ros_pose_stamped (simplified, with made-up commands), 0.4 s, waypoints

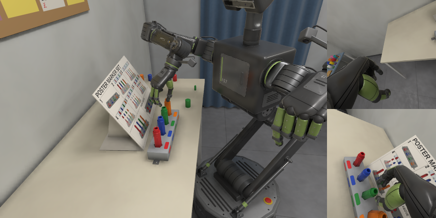R 390 -77 154, 0 0 -100, 100 7 0, 29, tips 11 25 123, 24 69 125, 6 69 125, -10 42 58, -22 41 53. L 340 431 301, 0 0 -100, -100 9 0, 27, tips 15 -17 125, 15 -75 125, 6 -44 74, -10 -41 66, -21 -39 59. Base. Camera 700 627 599, -34 -78 -53, -89 44 -8
right_pose: {position: {x: 0.3904, y: -0.0768, z: 0.1535}, orientation: {x: 0.680, y: 0.733, z: 0.003, w: 0.000}}
right_gripper: {position: 0.0292}
right_thumb: {thumb_x: 0.0108, thumb_y: 0.0247, thumb_z: 0.1235}
right_index: {index_x: 0.0243, index_y: 0.0688, index_z: 0.1249}
right_middle: {middle_x: 0.0059, middle_y: 0.0691, middle_z: 0.1249}
right_ring: {ring_x: -0.0103, ring_y: 0.0420, ring_z: 0.0580}
right_little: {little_x: -0.0221, little_y: 0.0405, little_z: 0.0531}
left_pose: {position: {x: 0.3395, y: 0.4306, z: 0.3007}, orientation: {x: 0.676, y: -0.737, z: 0.000, w: 0.003}}
left_gripper: {position: 0.0273}
left_thumb: {thumb_x: 0.0152, thumb_y: -0.0173, thumb_z: 0.1249}
left_index: {index_x: 0.0154, index_y: -0.0754, index_z: 0.1255}
left_middle: {middle_x: 0.0061, middle_y: -0.0439, middle_z: 0.0742}
left_ring: {ring_x: -0.0099, ring_y: -0.0406, ring_z: 0.0657}
left_little: {little_x: -0.0211, little_y: -0.0389, little_z: 0.0593}
base: {forward: 0.0000, left: 0.0000, turn_left: 0.000}

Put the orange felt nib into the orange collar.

right_pose: {position: {x: 0.3904, y: -0.0771, z: 0.1591}, orientation: {x: 0.680, y: 0.733, z: 0.001, w: 0.000}}
right_gripper: {position: 0.0320}
right_thumb: {thumb_x: 0.0148, thumb_y: 0.0230, thumb_z: 0.1239}
right_index: {index_x: 0.0240, index_y: 0.0696, index_z: 0.1249}
right_middle: {middle_x: 0.0059, middle_y: 0.0700, middle_z: 0.1249}
right_ring: {ring_x: -0.0102, ring_y: 0.0405, ring_z: 0.0652}
right_little: {little_x: -0.0214, little_y: 0.0401, little_z: 0.0583}
left_pose: {position: {x: 0.3397, y: 0.4306, z: 0.3007}, orientation: {x: 0.676, y: -0.737, z: 0.000, w: 0.003}}
left_thumb: {thumb_x: 0.0153, thumb_y: -0.0174, thumb_z: 0.1249}
left_index: {index_x: 0.0153, index_y: -0.0760, index_z: 0.1254}
left_middle: {middle_x: 0.0060, middle_y: -0.0440, middle_z: 0.0744}
left_ring: {ring_x: -0.0101, ring_y: -0.0406, ring_z: 0.0654}
left_little: {little_x: -0.0208, little_y: -0.0388, little_z: 0.0594}
base: {forward: 0.0000, left: 0.0001, turn_left: 0.000}
